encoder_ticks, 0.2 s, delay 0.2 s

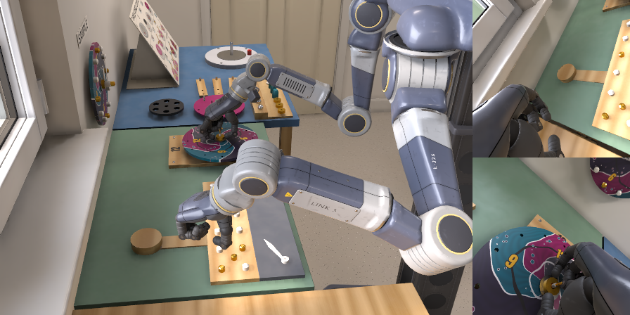R joints 22 7 -16 105 12 -77 -16, 471 -214 26, -1 -1 -100, 98 18 -1, 14, tips 18 27 106, 18 67 108, 7 43 70, -9 40 62, -22 40 56. L joints 86 57 -71 98 76 -78 -30, 447 365 140, 0 0 -100, -85 53 0, 12, tips 17 -28 107, 18 -66 108, 6 -43 74, -10 -40 66, -22 -39 60. Torso joints 595. Base. Camera 358 1080 760, 4 -85 -52, -100 -5 -1
2300,2123,1871,3248,2179,1177,1871,14,18,27,106,18,67,108,7,43,70,-9,40,62,-22,40,56,3023,2696,1235,3163,2914,1163,1710,12,17,-28,107,18,-66,108,6,-43,74,-10,-40,66,-22,-39,60,595,0,0,2048

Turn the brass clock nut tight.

2404,2305,1835,3042,2537,955,1283,10,18,28,106,18,63,108,7,43,75,-9,40,66,-21,39,59,3023,2696,1235,3164,2914,1163,1710,12,17,-28,107,18,-65,108,6,-43,74,-10,-40,66,-21,-39,60,595,0,0,2048
